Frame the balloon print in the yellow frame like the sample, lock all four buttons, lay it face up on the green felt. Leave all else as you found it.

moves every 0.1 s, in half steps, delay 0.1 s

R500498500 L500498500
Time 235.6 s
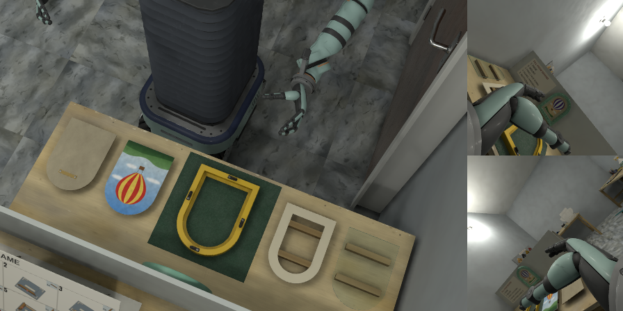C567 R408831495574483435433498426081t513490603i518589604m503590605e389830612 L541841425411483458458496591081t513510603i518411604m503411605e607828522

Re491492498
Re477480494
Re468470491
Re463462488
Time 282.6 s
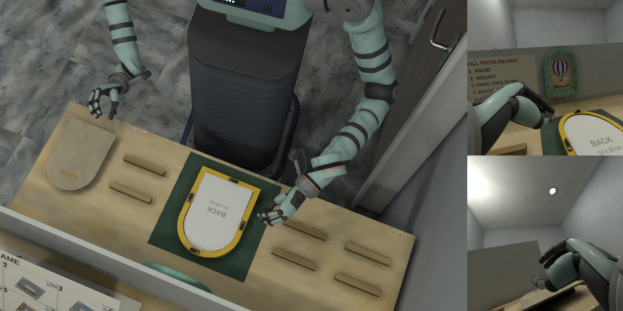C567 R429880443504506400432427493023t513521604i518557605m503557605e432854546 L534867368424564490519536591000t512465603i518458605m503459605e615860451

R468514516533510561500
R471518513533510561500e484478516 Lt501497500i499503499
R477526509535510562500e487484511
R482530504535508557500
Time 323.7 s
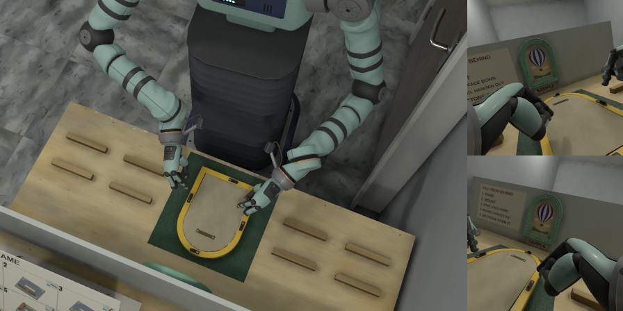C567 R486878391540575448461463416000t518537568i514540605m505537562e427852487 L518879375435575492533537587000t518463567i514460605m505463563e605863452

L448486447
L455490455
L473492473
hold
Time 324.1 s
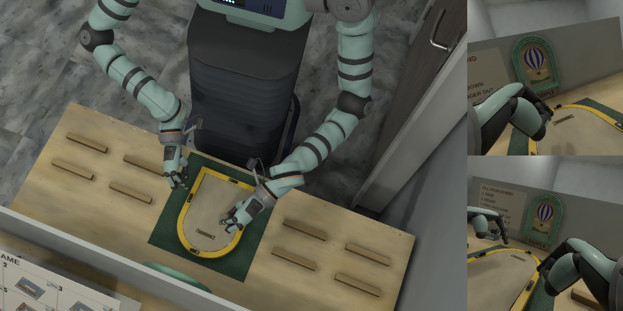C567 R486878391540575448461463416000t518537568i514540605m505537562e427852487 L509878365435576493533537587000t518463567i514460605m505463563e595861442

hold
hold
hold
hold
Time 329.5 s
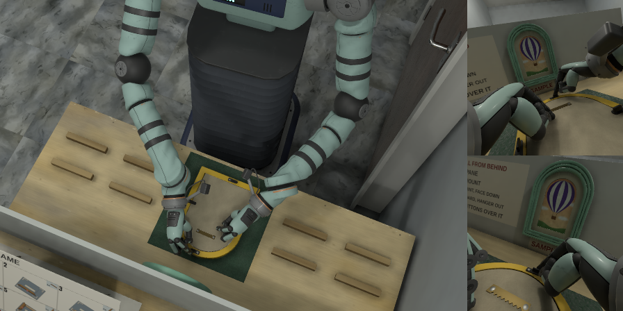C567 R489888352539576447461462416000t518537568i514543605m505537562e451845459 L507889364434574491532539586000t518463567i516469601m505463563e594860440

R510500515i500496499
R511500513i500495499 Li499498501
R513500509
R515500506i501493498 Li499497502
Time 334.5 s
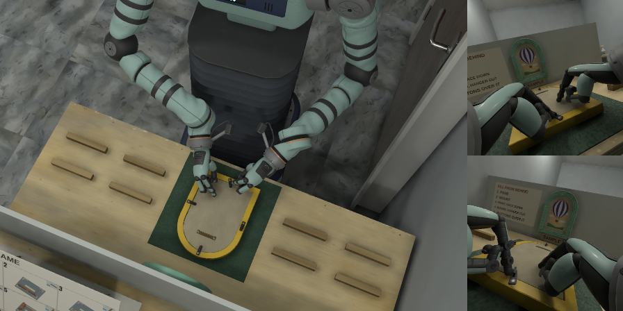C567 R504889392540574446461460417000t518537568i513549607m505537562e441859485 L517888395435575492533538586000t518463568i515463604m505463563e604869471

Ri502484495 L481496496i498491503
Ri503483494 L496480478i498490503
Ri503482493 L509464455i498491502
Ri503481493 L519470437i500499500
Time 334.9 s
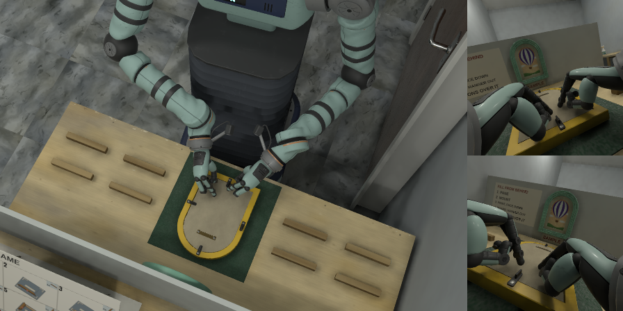C567 R504889391540574446461460417000t518537568i514547606m505537562e441859484 L516885390435575492533538586000t518463567i513453606m505463563e603868466

L526482427i501505499
Ri503481492 L527488420i501505499
Ri502480491 L528492422
Ri503479491 L528502426
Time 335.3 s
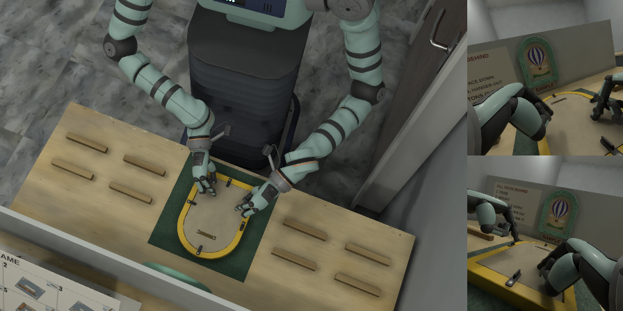C567 R504889391540574446461461417000t518537568i514545606m505537562e441859484 L522882373435575492533538586000t518463567i515460605m505463563e608862450

Ri505479491 L523506435e508470447
Ri505478490 L514504462
Ri506477489 L505500489
hold
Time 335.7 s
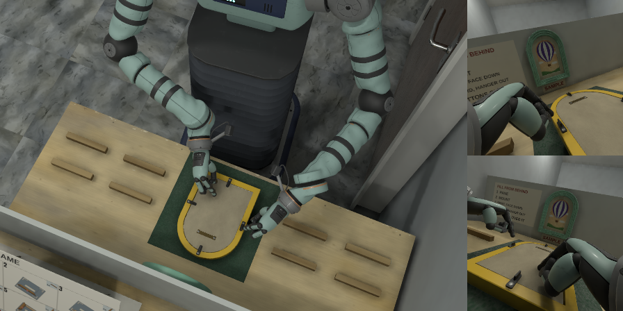C567 R504889391540574446461460417000t518537568i514544606m505537562e441859484 L525884364435575492533538586000t518463567i515461604m505463563e609857443

hold
Ri506477489
hold
Ri507476488 L498498500
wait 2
R500520496i507476487 L500508500
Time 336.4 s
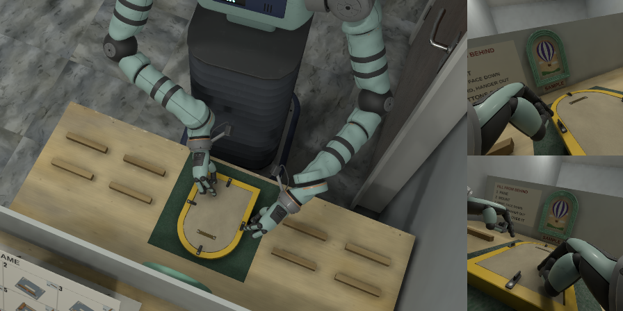C567 R504889391540574446461460417000t518537568i514543605m505537562e441859484 L525884364435575492533538586000t518463567i515461604m505463563e609857443

R499520488i507475487 L500518500
R501522490i507477487 L500520500502500500500
L498518498
L492512501
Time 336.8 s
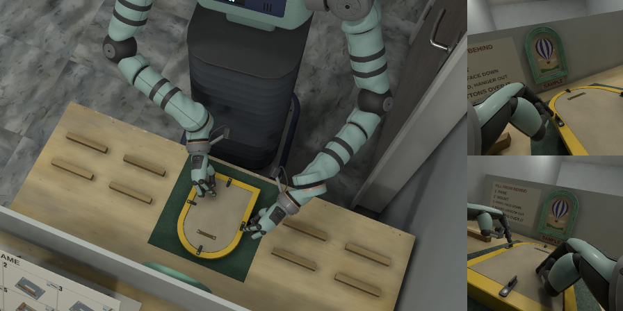C567 R503889388540574446460461417000t518537568i515535603m505537562e441858482 L525888364435575492533537587000t518463567i515461604m505463563e609857442

Ri506483489 L486502504
L487498508
L485498510
Ri506484490 L485498512
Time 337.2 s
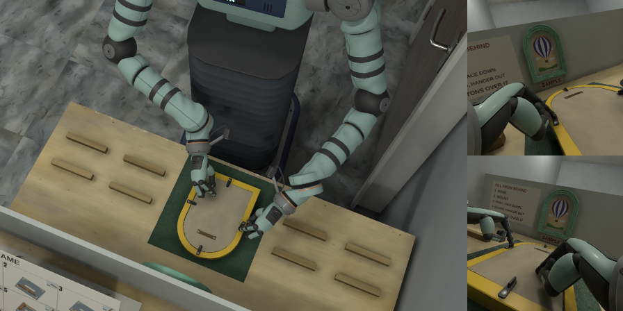C567 R503889388540574446460461417000t518537568i516534602m505537562e441858482 L522888365435575492533537587000t518463567i515460605m505463563e606859443

Ri505485491 L487498513
Ri505486491 L492498515
Ri504488493 L494498517
Ri503489494 L494498517
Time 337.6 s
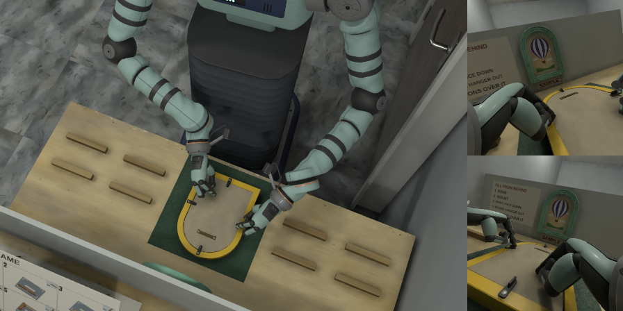C567 R503889388540574447461461417000t518536568i515534602m505537562e441858482 L521888368435575492533538587000t518463567i514458605m505463563e605860446

Ri504488493 L496500517
L500500516
Ri503491495 L502498514i500504499
Ri503490494
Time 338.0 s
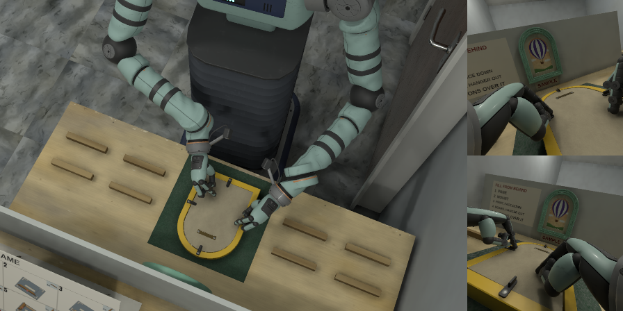C567 R503889388540574447461461417000t518537568i515535603m505537562e441858482 L521888371435575492533538587000t518463567i514455606m505463563e605862449

Ri503490495 L503496508500500500500i501506498
R501520508i502492496 L514478515500496500500
R497516512 L529460525500490500500i501509497
R495504511i502493496 L546462535500488500500
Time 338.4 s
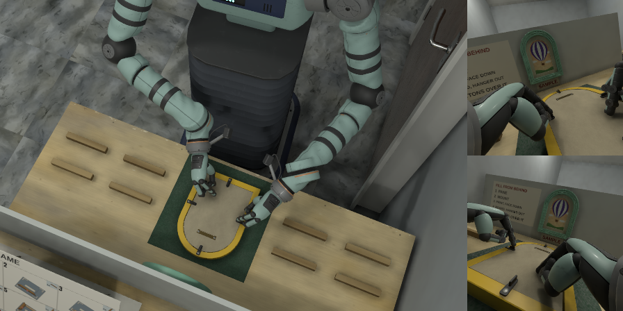C567 R503889389540574447461462416000t518537568i515537604m505537562e441858483 L524884374435575490529537588000t518463567i514460604m505463563e606864454

R491490511i502491496 L553476540500488500500i500501500
R482472518 L549496539500488500500
R471458527i500499500 L542510536500488500500i500498501
R458466537i499503501 L525508523
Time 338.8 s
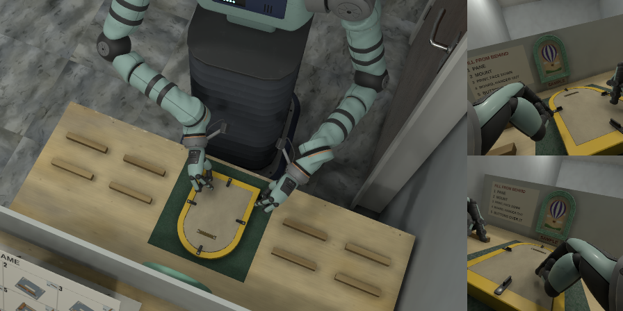C567 R499884393540575448461463416000t518536568i516533602m505537562e435856485 L535883382437576484521537590000t518463567i515461604m505463563e611866468

R451478544i499504501
R452496542 L500500502
R458512535i500503501
R476510521i500502501
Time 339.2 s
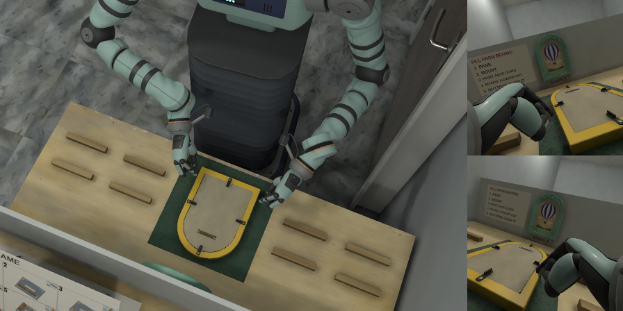C567 R489883402540575448461463416000t518536568i515536603m505537562e425853494 L536883382437575483521537590000t518463567i515460605m505463563e612866469

hold
R500500502
Ri499502501
R500502502 L500502502
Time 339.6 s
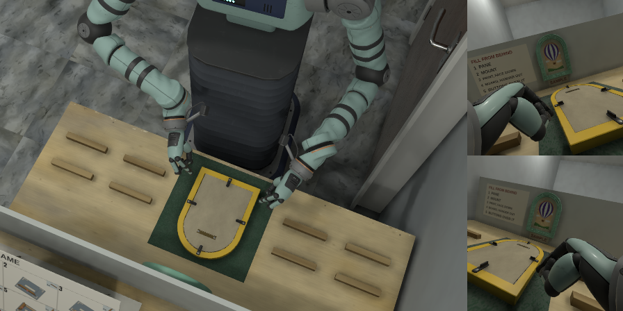C567 R488883402540575448461463416000t518537568i515538604m505537562e425853495 L536883382437575483521537590000t518463567i515460605m505463563e612866469

R502518502498500500500 L500518502498500502500
R504536500 L498536502
R504538500 L496538504
R506530499 L494530505500498498500
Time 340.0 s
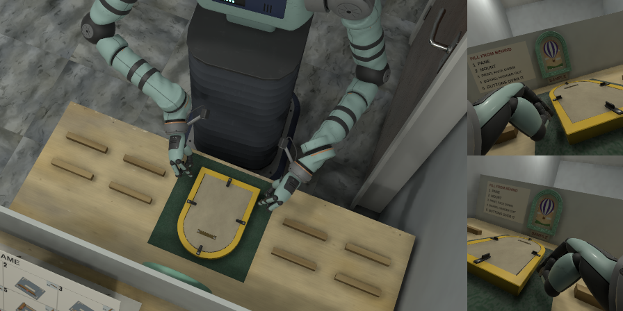C567 R488890402540575447461462416000t518537568i515539604m505537562e427856496 L535890383436575483520538590000t518463567i515460605m505463563e612866470

R510516499502500502500e516512500 L491514505
R514502496 L487502508
R512498497500500500500 L489498507
R510490499498500498500 L491492507500502502500
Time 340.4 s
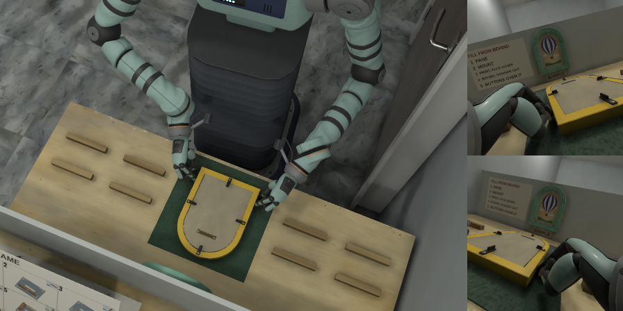C567 R490892401539576448461462416000t518537568i515538604m505537562e430858496 L534892383437576482520538590000t518463567i514459605m505463563e609867471

R511462505491500493500 L495462511499502510500
R513428513485498488500i500502501 L498428516496500519500
R517410522480498486500 L503410528493500525500
R519404530476498483500 L506406536493502529500i501505499
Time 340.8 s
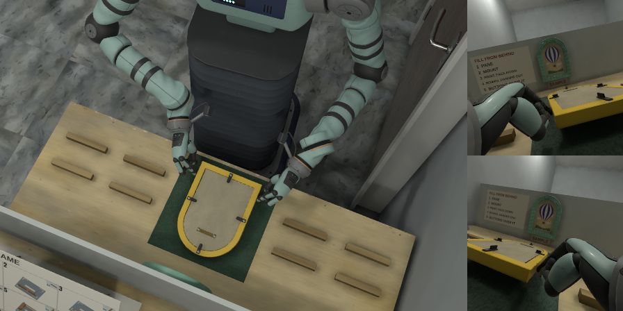C567 R491880404544568441458458420000t518537568i514540605m505537562e428857499 L535879386429567480515542589000t518463567i514456606m505463563e613866475

R522406538476498481500i500501500 L509406541493502529500
R525410541476500483500e513516541 L509410547491502529500i501506498
R528414549476500483500e521520544 L512414555491502527500i501505498
R530420555478498484500e523518544 L515420561493502525500
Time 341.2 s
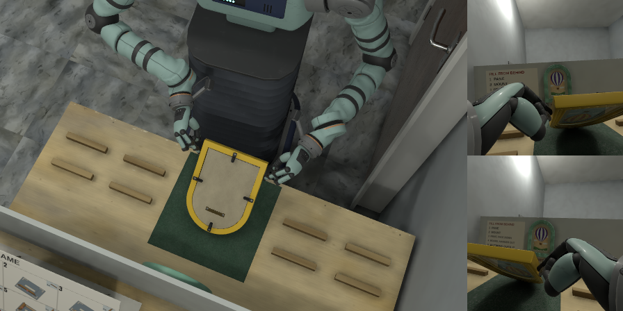C567 R495860413552551431452451428000t518537568i514542605m505537562e429859509 L539859395417551476505550587000t518463567i514456606m505463563e619864483

R530432555483498488500i500503501 L515434561495502523500i501506498
R525448541487498489500 L510450549496504517500i501507498
R505470487491498493500i500502501 L487470495497504510500i501508498
R480488432i500498500 L465486438
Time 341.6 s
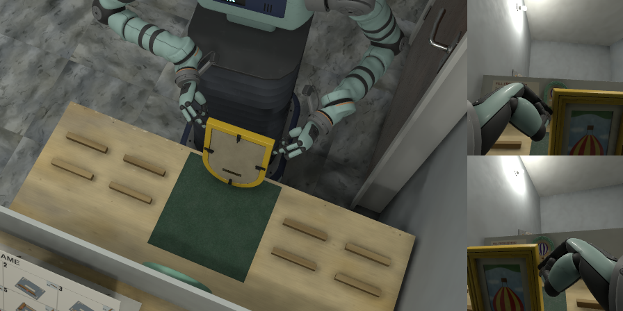C567 R498849420555540427448447433000t518537568i513548607m505537562e431861513 L541849402412540475500553585000t518463567i514456606m505463563e623862488

R467500405i501495499 L452500409500502500500i502509497
R467508401502498502500e484480431 L451508407502502498500i502509497e446520409
R469518407504498504500i501493498 L452516413503502494500e448512413
R472524415507500505500i501491498 L453526421503500490500e454502417
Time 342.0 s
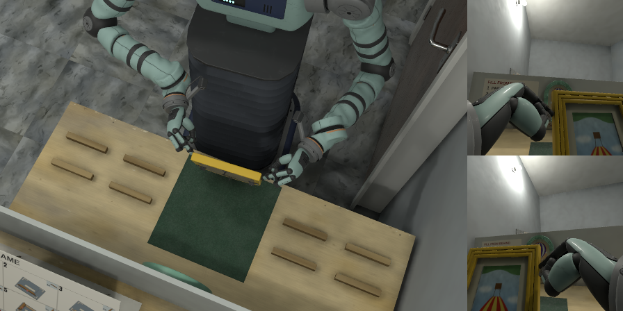C567 R489852399555542427449448432000t518537568i513549607m505537562e426856499 L533851381412542476502552586000t518463567i515461604m505463563e614865468

R475534420511500509500i502490497 L455536425503500488500e459496422
R477544420513498511500i502490497 L456546426502500486500
R479556424515498512500i502489497 L458556432504500481500i500505498
R484562431517498512500i502490497 L459564438505500477500
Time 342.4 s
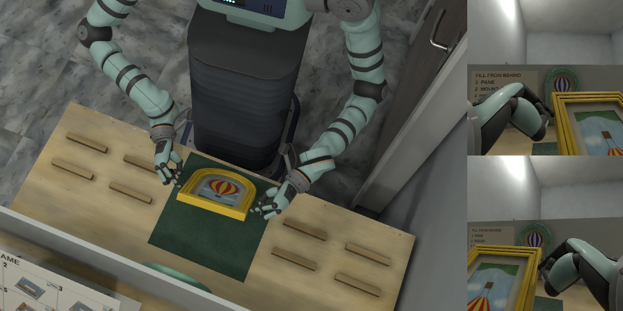C567 R482863382551553432452451427000t518537568i514544606m505537562e425851487 L526862364418552477507549587000t518463567i515463603m505463563e607863452

R489568441518498514500i502490496 L462570446507500477500
R492574449520498516500i502489496 L467574455507502475500
R498576460522498516500i502491496 L472576469507502475500i501504498
R503572472520498516500i501493497 L476574481505500475500i501503499
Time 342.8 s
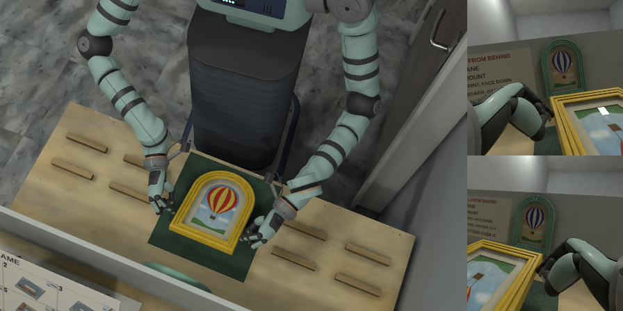C567 R477881371544568441457458420000t518537568i516534602m505537562e428847476 L521880353429567481516542589000t518463567i515463603m505463563e600859440

R506556483515498512500 L481560490504500479500i500503499
R509538491511498509500 L484542500505500487500i500503499
R510520497i500503502 L488520503503500494500i500502499
Ri499505502 Li500502499
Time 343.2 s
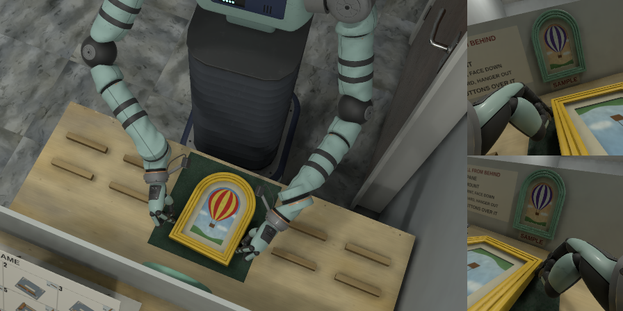C567 R476889369540575447461462416000t518535568i516530600m505537562e430845471 L520890351436575482520538590000t518463568i515461604m505463563e595858438

Ri499503501 Li500502499
Ri498506502 Li500502500
Ri498506502
R504506496i497507502 L496504500
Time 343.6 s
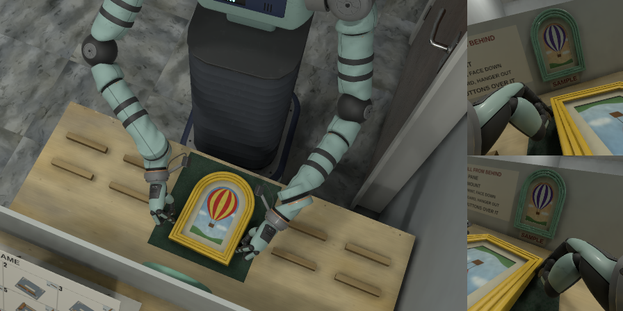C567 R476890369540575447461462416000t518535568i516533602m505537562e431845471 L520890351437575482520538590000t518463567i515461604m505463563e595858438

R500504498i497507502 L502502500
R494500501i497507502 L508498497i500503499
R489488507i497506502 L514486496i500502499
R488456521498500498500i499504501e472488515 L517456508498498504500i500498501
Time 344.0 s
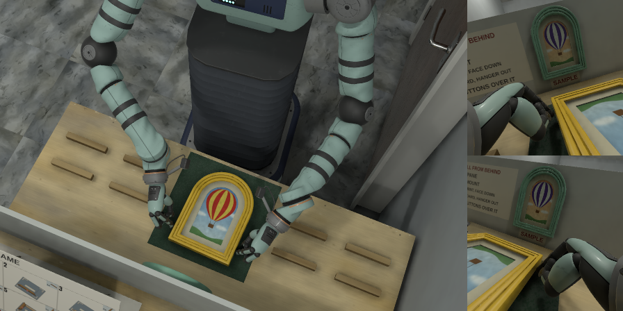C567 R475890369540575448461462416000t518536568i515539604m505537562e429845472 L521890349437575483520537591000t518463567i515463603m505463563e597858437

R488422536496500496500i500502501 L523424522497496506500
R494412551493500495500 L526412537497494506500
R501418562493500495500 L528416551497492508500
R504426572493500495500i500499500 L529424561497492508500
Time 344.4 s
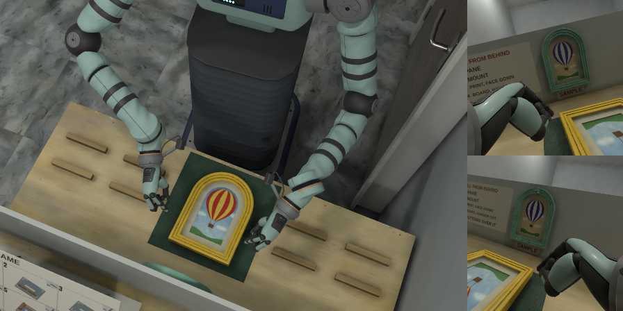C567 R474873379542572445460460418000t518537568i515541605m505537562e418839479 L527873357434572478514540591000t518463567i515460605m505463563e601862447

R507432578493500495500 L530432567497494508500
R509438578493500495500 L528438571499494508500
R512444575493500495500 L526446570499494508500
R508466549 L517466544
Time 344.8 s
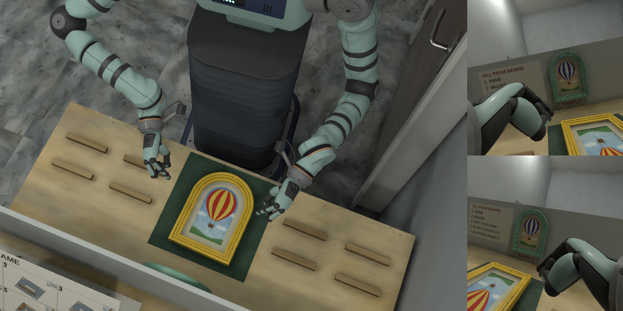C567 R476859396544568441458458420000t518537568i515540604m505537562e410835489 L533859372431567473506542590000t518463567i515460605m505463563e605867461

R502488518
L500498502
R502498498
hold
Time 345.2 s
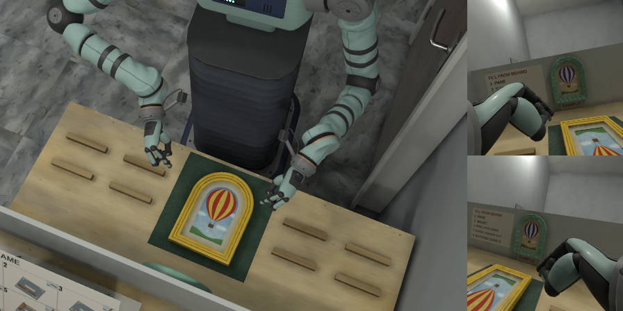C567 R476858398545567441458458420000t518537568i515540604m505537562e409835490 L534858373431567473506542590000t518463567i515460605m505463563e605867462

hold
hold
hold
L500498500
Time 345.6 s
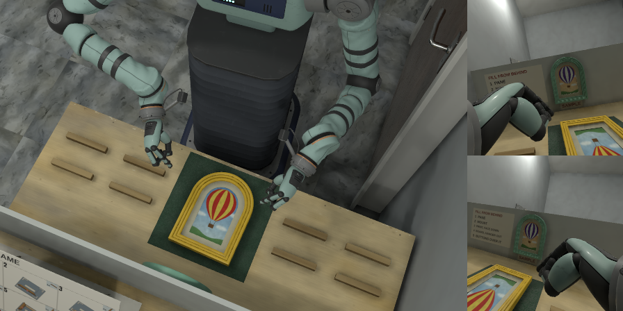C567 R476858398545567441458458420000t518537568i515540604m505537562e409835490 L534858374431567473506542590000t518463567i515460605m505463563e605867462

hold
hold
hold
hold
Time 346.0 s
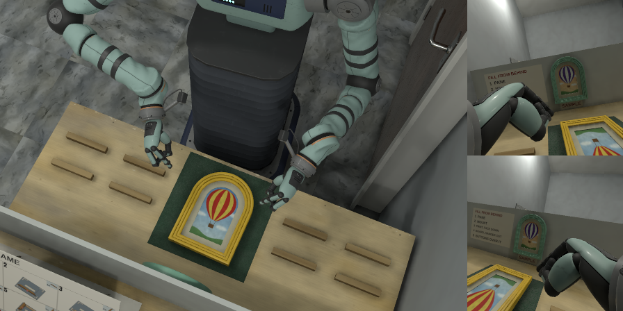C567 R476858398545567441458458420000t518537568i515540604m505537562e409835490 L534858373431567473506542590000t518463567i515460605m505463563e605867462

hold
hold
hold
hold
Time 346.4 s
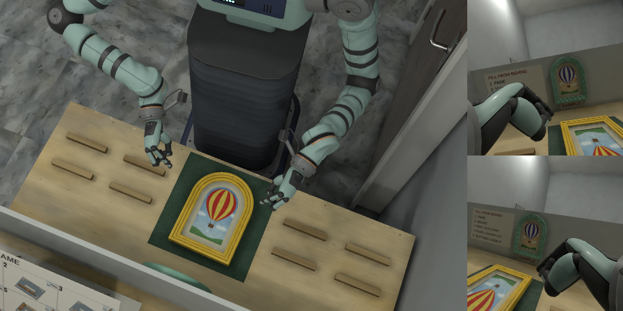C567 R476858398545567441458458420000t518537568i515540604m505537562e409835490 L534858373431567473506542590000t518463567i515460605m505463563e605867462

done
